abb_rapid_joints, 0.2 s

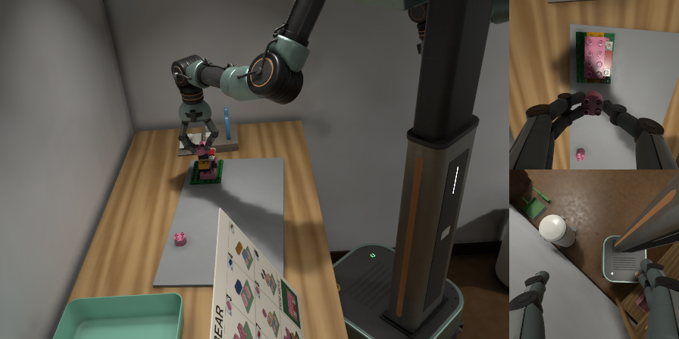R joints -58 4 140 0 -102 -91, 45 -257 204, -34 -6 -94, -7 100 -3, 126, tips 0 -75 146, 12 74 147, -12 74 147. L joints -5 36 90 36 -85 46, 393 444 145, 0 0 -100, -69 -72 0, 22, tips 0 19 145, 12 -20 146, -12 -20 146. Torso joints 902. Base. Camera -647 1112 839, 65 -54 -54, -67 -74 -7
T_ROB_R: MoveAbsJ [-57.7,3.8,140.2,-0.2,-102.4,-90.9], vmax, fine, tool0;
T_ROB_R: g_MoveTo 126.1;
T_ROB_R: Set_thumb [0.0,-74.9,145.6];
T_ROB_R: Set_index [11.5,73.7,146.7];
T_ROB_R: Set_middle [-11.5,73.7,146.7];
T_ROB_L: MoveAbsJ [-4.5,35.9,89.8,36.0,-85.0,45.9], vmax, fine, tool0;
T_ROB_L: g_MoveTo 22.0;
T_ROB_L: Set_thumb [0.0,19.2,144.5];
T_ROB_L: Set_index [11.5,-20.2,146.1];
T_ROB_L: Set_middle [-11.5,-19.6,146.2];
Set_torso [902.0];
Set_base [0.0,0.0,0.0];

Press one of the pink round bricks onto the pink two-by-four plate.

T_ROB_R: MoveAbsJ [-57.8,3.6,140.2,-0.3,-102.4,-91.0], vmax, fine, tool0;
T_ROB_L: MoveAbsJ [-1.3,31.8,88.9,31.9,-87.4,41.3], vmax, fine, tool0;
T_ROB_L: g_MoveTo 7.5;
T_ROB_L: Set_thumb [0.0,-5.3,133.6];
T_ROB_L: Set_index [11.5,-0.2,138.9];
T_ROB_L: Set_middle [-11.5,0.4,138.3];
